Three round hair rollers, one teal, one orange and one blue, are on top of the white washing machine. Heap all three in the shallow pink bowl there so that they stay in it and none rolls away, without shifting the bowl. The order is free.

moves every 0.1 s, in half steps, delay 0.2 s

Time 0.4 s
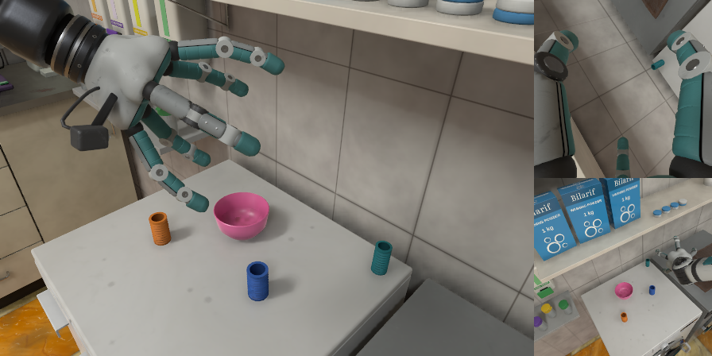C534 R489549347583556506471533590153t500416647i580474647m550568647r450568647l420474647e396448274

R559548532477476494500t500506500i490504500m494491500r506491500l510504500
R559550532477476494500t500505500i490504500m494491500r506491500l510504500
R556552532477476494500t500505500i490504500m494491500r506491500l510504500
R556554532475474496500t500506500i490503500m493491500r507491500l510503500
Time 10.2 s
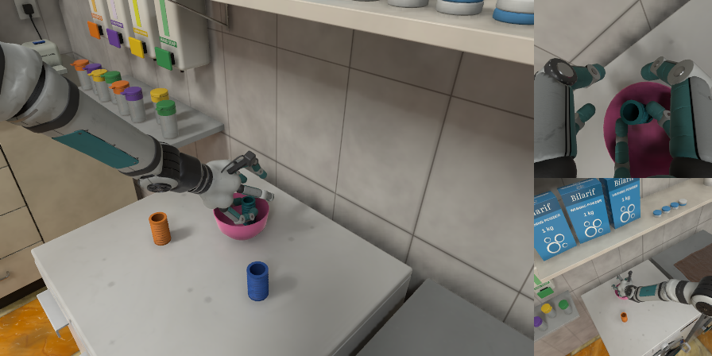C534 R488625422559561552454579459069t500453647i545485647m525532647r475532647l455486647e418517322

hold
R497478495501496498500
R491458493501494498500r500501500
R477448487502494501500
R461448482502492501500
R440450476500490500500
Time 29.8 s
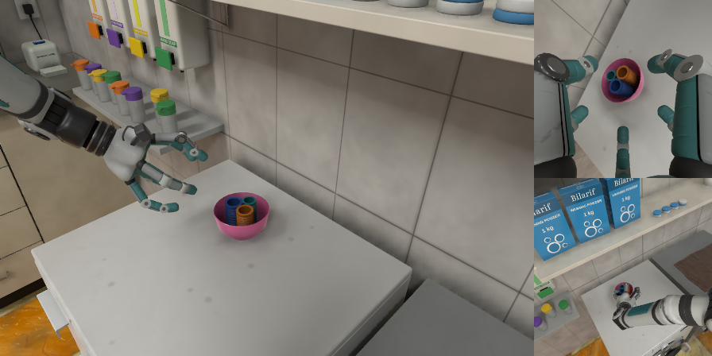C534 R458602403579560514440580493100t500442647i555482647m534546647r466547647l445482647e394492323

hold
hold
hold
hold
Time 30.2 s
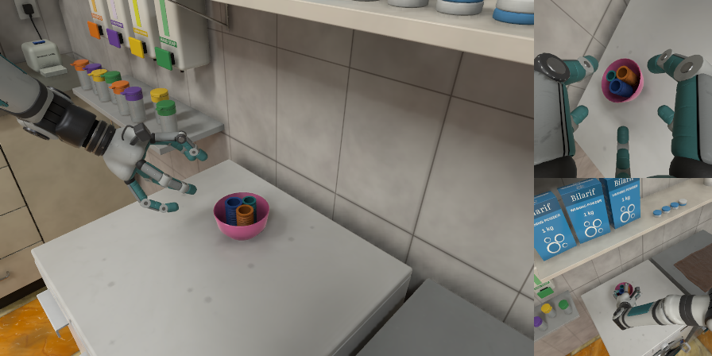C534 R458601403579560514440580493100t500442647i555482647m534546647r466547647l445482647e394492323

hold
hold
hold
hold
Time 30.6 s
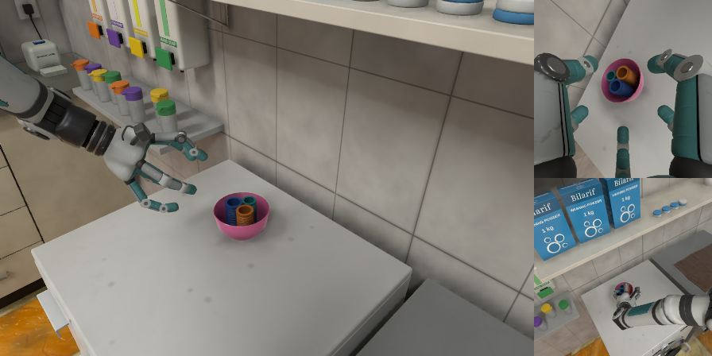C534 R458601403579560514440580493100t500442647i555482647m534546647r466547647l445482647e394492323

hold
hold
hold
hold
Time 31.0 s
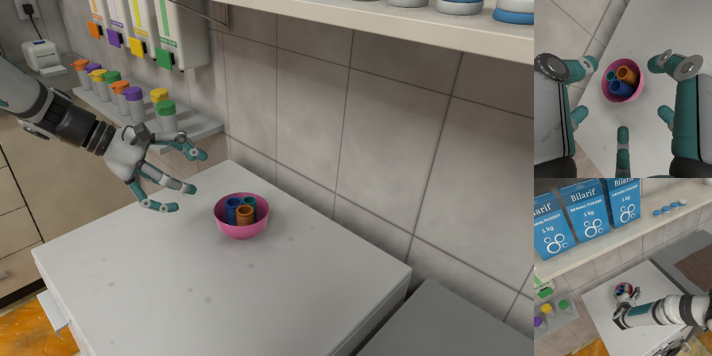C534 R458601403579560514440580493100t500442647i555482647m534546647r466547647l445482647e394492323

done
